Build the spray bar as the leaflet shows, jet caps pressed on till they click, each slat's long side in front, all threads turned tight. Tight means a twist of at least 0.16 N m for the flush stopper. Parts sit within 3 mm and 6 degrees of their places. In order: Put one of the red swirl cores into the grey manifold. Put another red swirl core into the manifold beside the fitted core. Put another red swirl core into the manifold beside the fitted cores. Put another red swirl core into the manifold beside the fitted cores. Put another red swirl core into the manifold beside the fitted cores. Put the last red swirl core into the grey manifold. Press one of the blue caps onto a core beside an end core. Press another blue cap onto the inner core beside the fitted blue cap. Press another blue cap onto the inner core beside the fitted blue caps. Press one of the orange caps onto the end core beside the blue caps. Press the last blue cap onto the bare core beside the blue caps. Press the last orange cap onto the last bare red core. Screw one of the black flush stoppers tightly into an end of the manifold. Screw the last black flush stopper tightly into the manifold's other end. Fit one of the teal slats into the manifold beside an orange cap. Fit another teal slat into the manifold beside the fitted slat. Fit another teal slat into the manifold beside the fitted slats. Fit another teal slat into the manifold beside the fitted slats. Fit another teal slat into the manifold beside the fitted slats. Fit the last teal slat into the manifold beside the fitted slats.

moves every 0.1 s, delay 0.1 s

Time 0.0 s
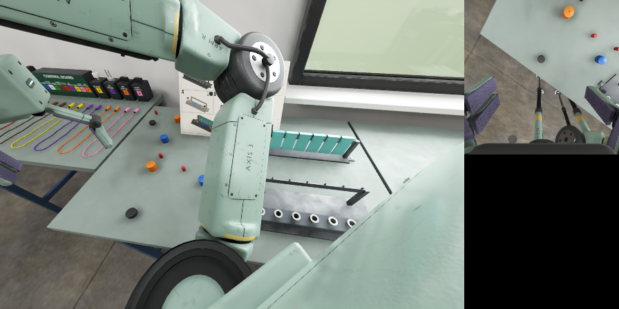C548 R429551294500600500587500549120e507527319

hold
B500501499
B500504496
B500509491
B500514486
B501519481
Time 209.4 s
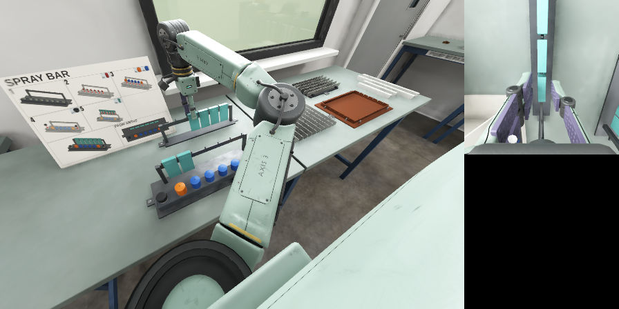C548 R461587384500600500549500413026e525549325

hold
hold
hold
hold
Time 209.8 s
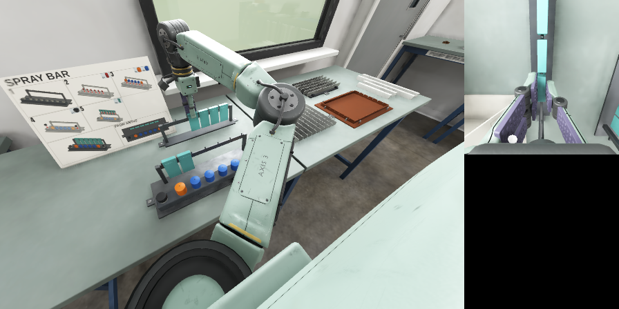C548 R461587384500600500549500413011e525549325

hold
hold
hold
R501487498
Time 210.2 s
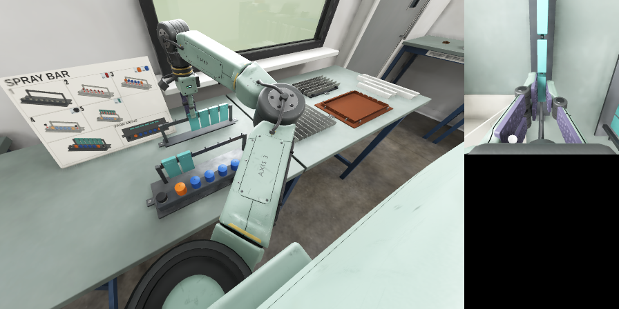C548 R461587384500600500549500413011e525549325

R503474495
R508463485
R513461474
R514467464
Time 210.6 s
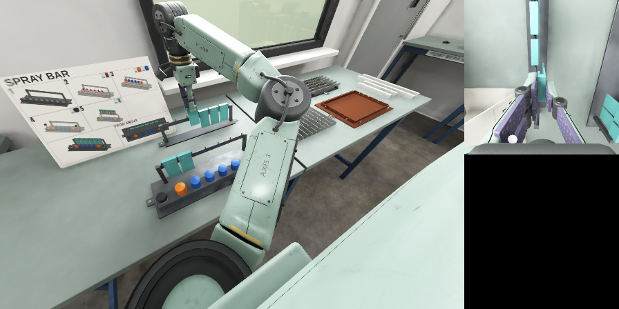C548 R463576380500600500549500413011e526544323

R512474457
R508482452
R505486448
R505488447
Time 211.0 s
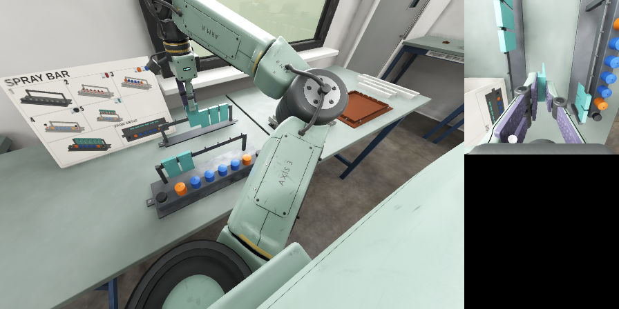C548 R467566362500600501549501413011e535538314

R507490448
R512494450
R517501453e526508482
R515518467
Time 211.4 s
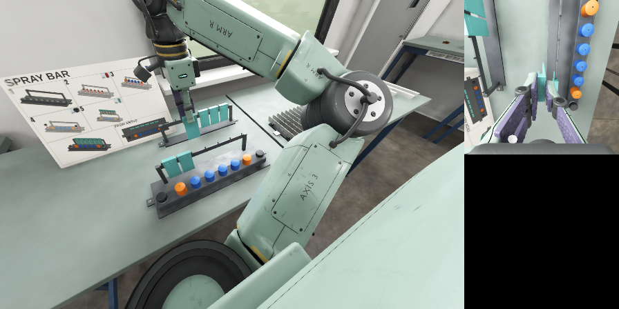C548 R471562341500600501549501413011e545536306

R509535482
R503540494
R501534499
R500520500
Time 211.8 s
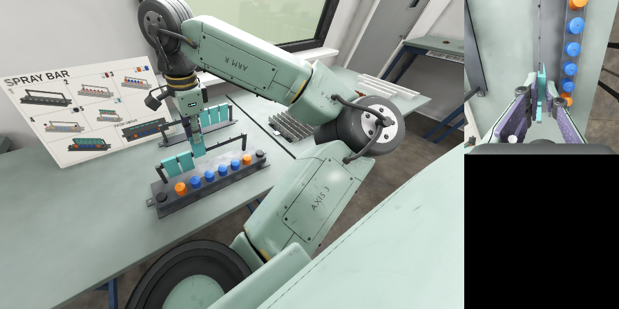C548 R474575334500600500549500413011e553544302

hold
hold
hold
hold
R499502502
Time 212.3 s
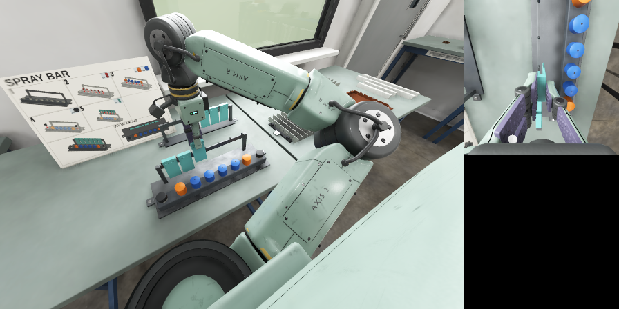C548 R474579334500600500549500413011e554546303

R498505504
R498507503
R499509502500501500500
R500510501
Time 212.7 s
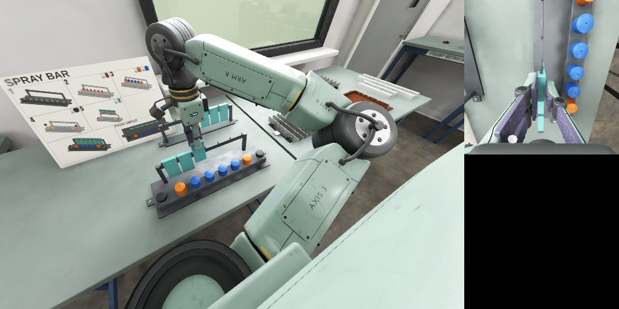C548 R474581335500600500549500413011e554547304

R500511501
R500511500
R500511500500500500513
hold
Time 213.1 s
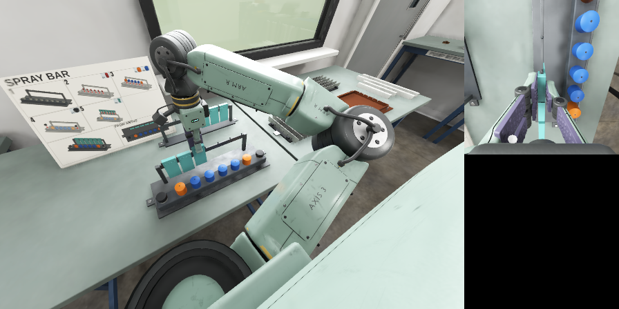C548 R474585336500600500548500412011e554549304

R500502500
hold
hold
hold
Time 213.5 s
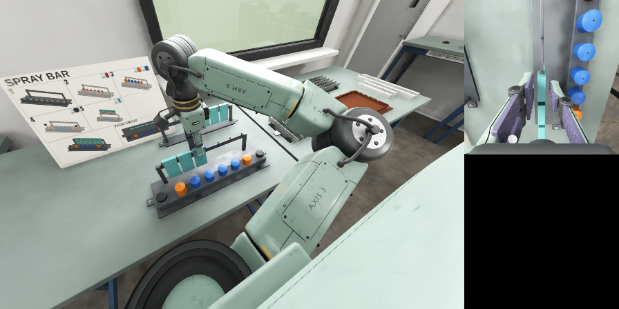C548 R474586336500600500548500412024e555550304

hold
R500488500
R500475502500500500504
R499466511
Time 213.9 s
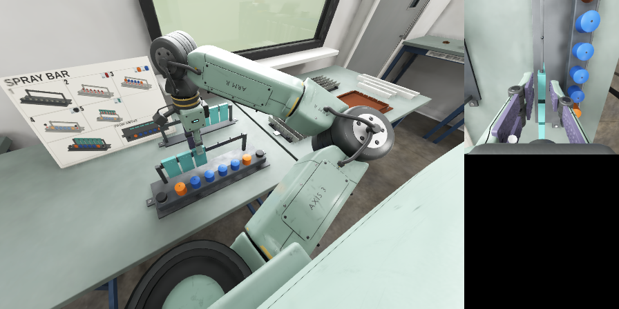C548 R474582336500600500548500412025e554548304

R499465523
R498476537
R498489547
R497497552
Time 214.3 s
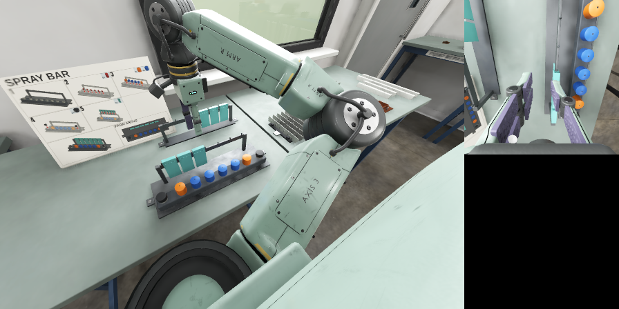C548 R473571349500600499548500412028e547544309

R497497554
R497497554
R497498554
R497499554
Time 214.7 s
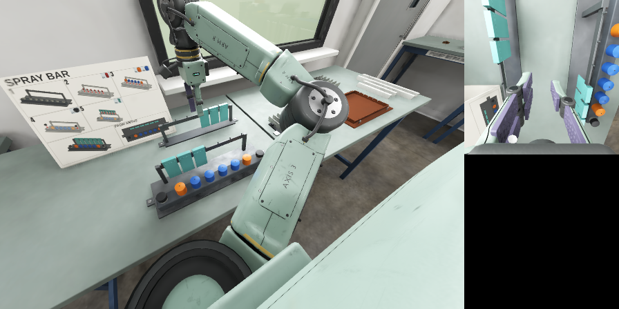C548 R472570368500600499548499412028e539543315

R497501552
R498515542
R499531529
R500539516
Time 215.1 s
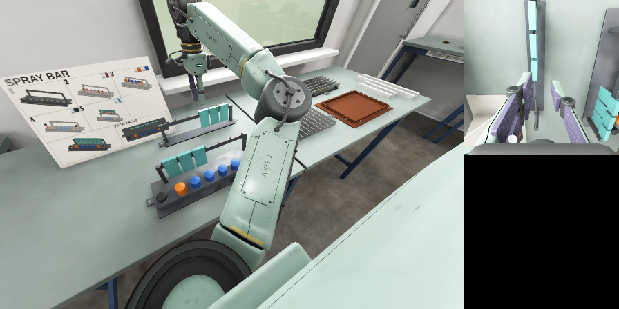C548 R471575388500600499548499412028e525546324

R499536506
R500525501
R500513500
R500505500
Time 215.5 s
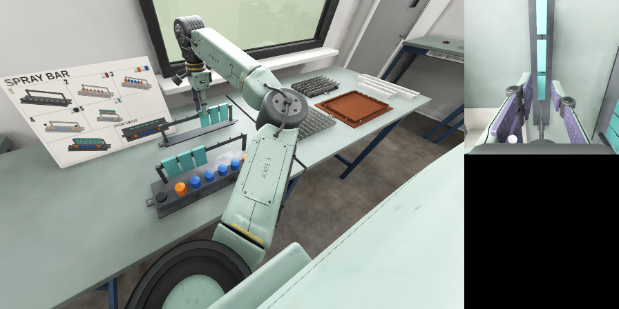C548 R471586390500600500548500412028e528551324

hold
hold
R500500500500500500472
hold
hold
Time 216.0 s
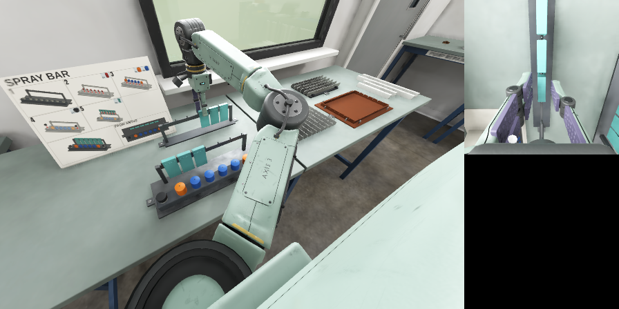C548 R471587390500600500548500412028e528552324

hold
hold
hold
hold
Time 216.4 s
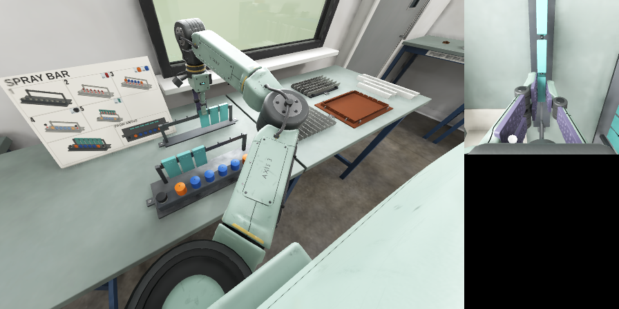C548 R471587390500600500548500412011e528552324

hold
hold
hold
R501487498
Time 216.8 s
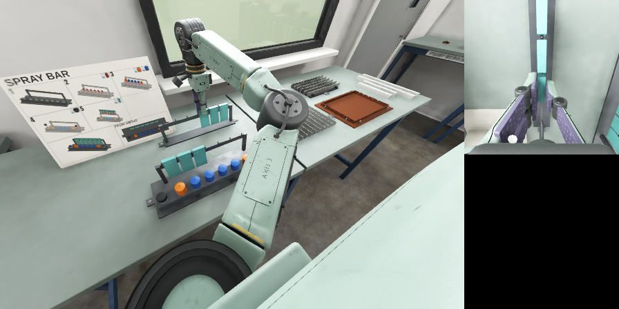C548 R471587390500600500548500412011e528552324

R503474495
R508464485
R513461475
R514467465
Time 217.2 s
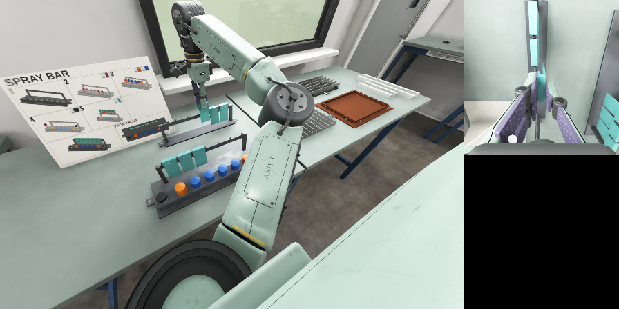C548 R474574384500600500548500412011e530546321

R512473456
R508482451
R505486449499499500500
R505489449
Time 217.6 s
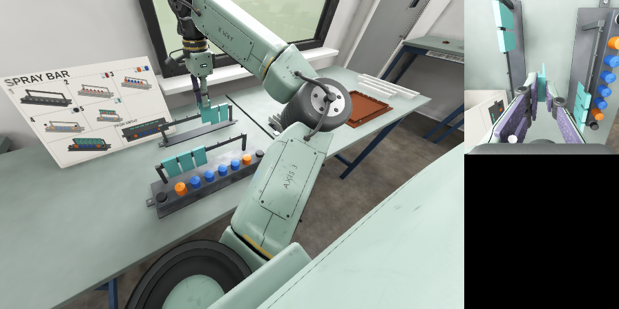C548 R478566368500600501548501412011e538542314

R507490448
R512494449
R517501453e528498471
R515518467e526500472
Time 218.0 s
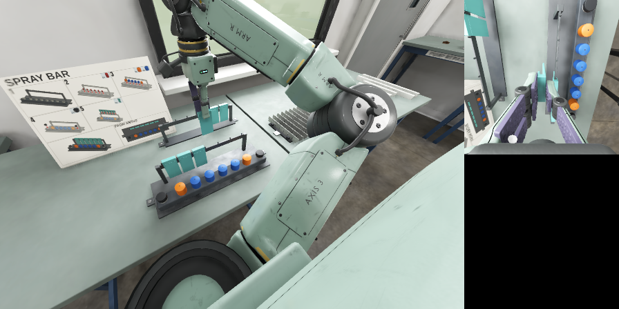C548 R482563344500600501549501413011e552540301

R509534482e521504478
R503541494e514511490
R500534499
R500520500
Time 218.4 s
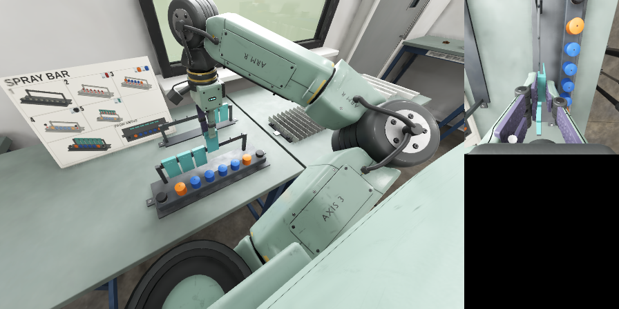C548 R485575340500600500549500413011e558542296

R500507500
hold
hold
R499503502
R498505504
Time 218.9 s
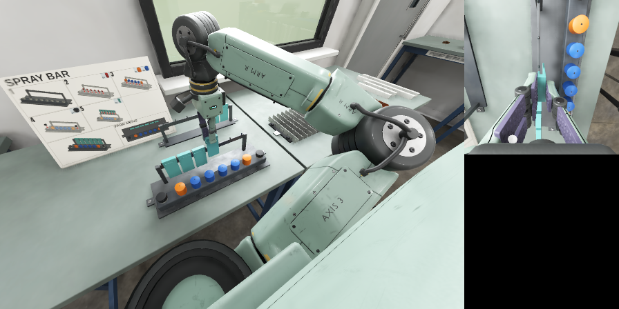C548 R485579340500600500549500413011e559544296

R498508504
R499509502
R499510501
R500511500
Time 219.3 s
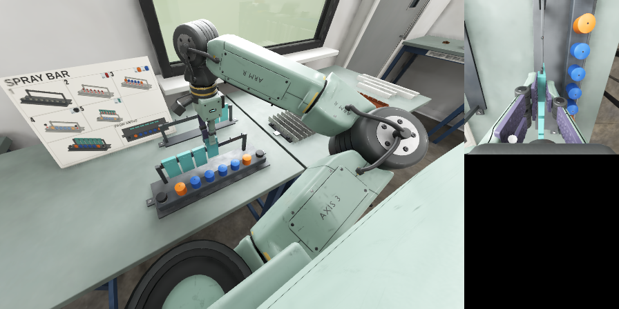C548 R484582341500600500549500413011e559546297

R500512500
R500511500500500500513
hold
hold
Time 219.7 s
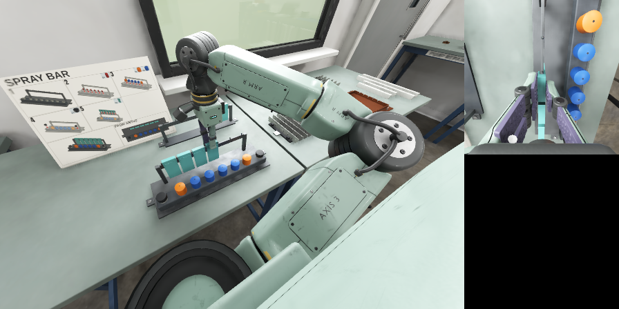C548 R484587341500600500549500413016e559548297

R500500500
hold
hold
R500488500
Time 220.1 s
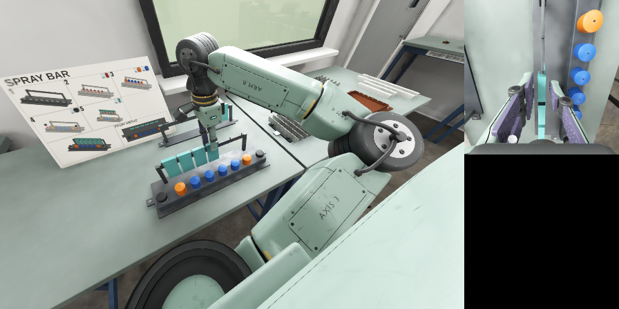C548 R484587341500600500549500413024e559548297

R500475502500500500504
R499465511
R499466523
R498476537
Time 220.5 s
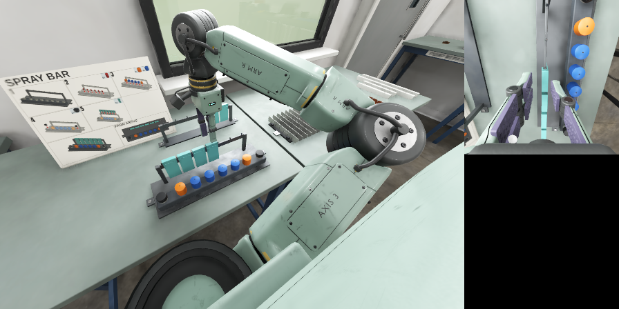C548 R484574346500600500549500413028e555543299

R497490546
R497497553
R497498554
R497498553
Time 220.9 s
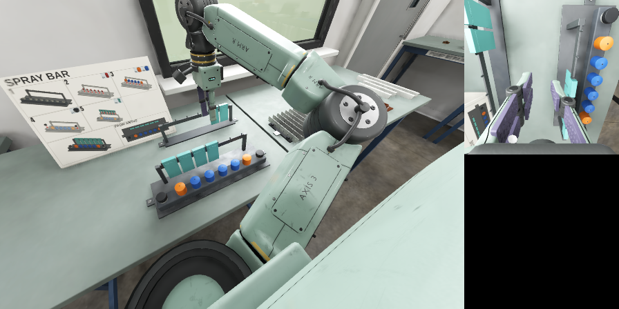C548 R483571363500600499549499413028e548542306

R497497554
R498498553
R498501552
R498516542
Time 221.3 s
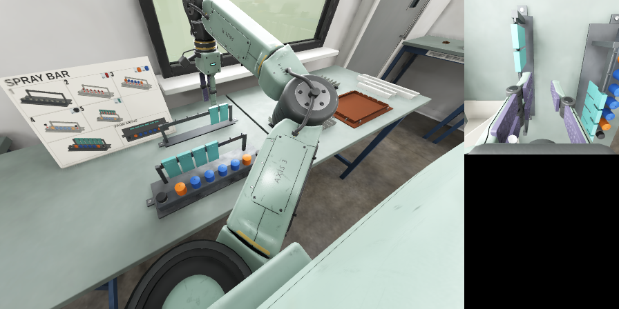C548 R482570385500600499549499413028e534542317

R498531530
R499539516
R500536506
R501525501
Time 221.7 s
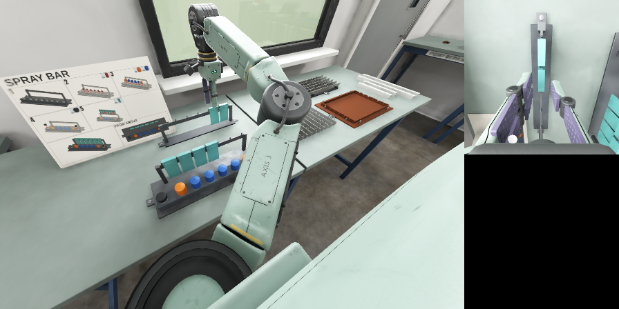C548 R481583395500600499549499413028e528548323

R501514500
hold
hold
hold
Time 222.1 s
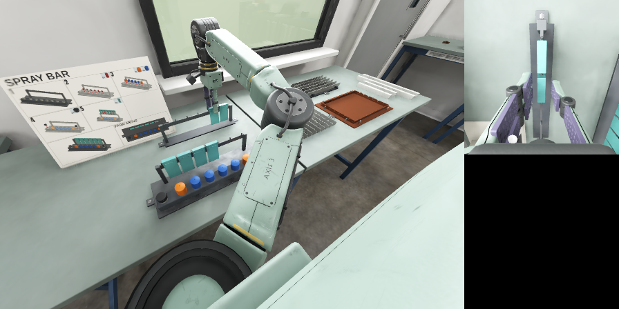C548 R482587395500600500549500413028e530550323

R499500500500501500472
hold
R500500500500500500500
hold
hold
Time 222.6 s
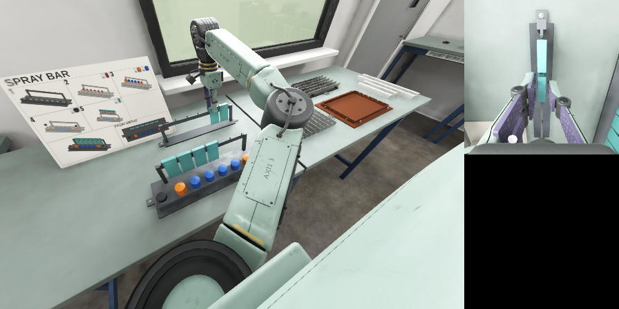C548 R481587395500600500548500412015e530550323

hold
hold
hold
hold
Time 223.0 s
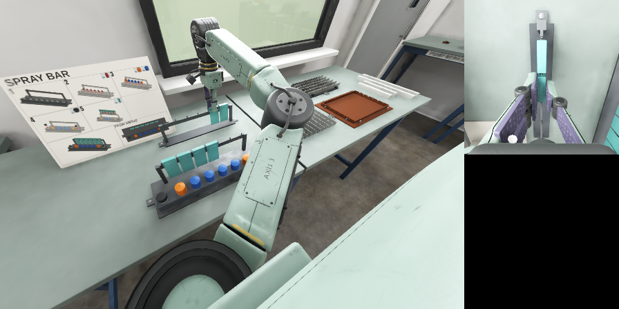C548 R481587395500600500548500412011e530550323

hold
R501487498
R502474495
R507463485
R513462475
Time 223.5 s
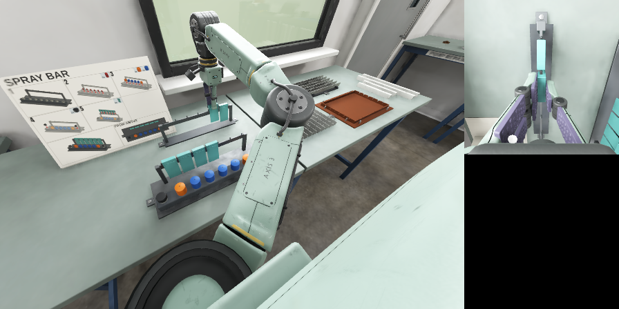C548 R482582394500600500548500412011e529548322

R515466464
R512475457
R508482451
R506486448
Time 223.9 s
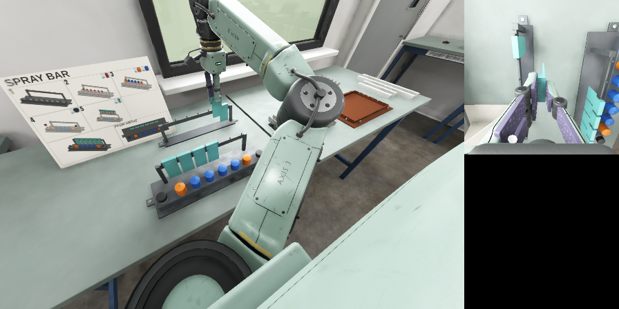C548 R487568381500600501548501412011e538541314

R505488448e527491472
R507490449e526498475
R513494449e528504474
R518501453e529510474
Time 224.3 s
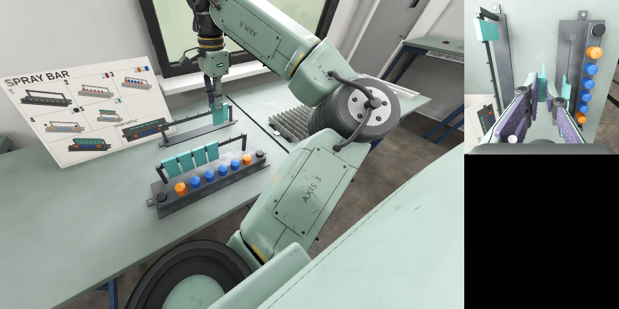C548 R489563357500600501548501412011e552539300

R515518466e526509474
R509535481e521513482
R504542494e514516492
R501534499
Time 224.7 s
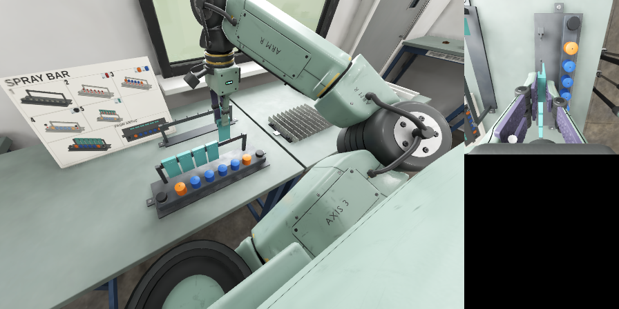C548 R494570346500600501548500412011e560542293

R500519500
R500507500
hold
hold
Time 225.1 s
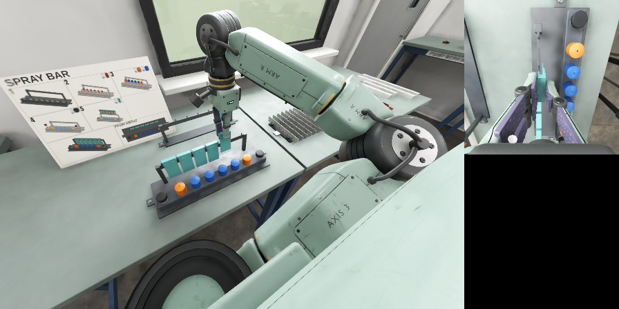C548 R495579345500600500548500412011e562546293

R499502502
R498504504
R498507504
R498509502
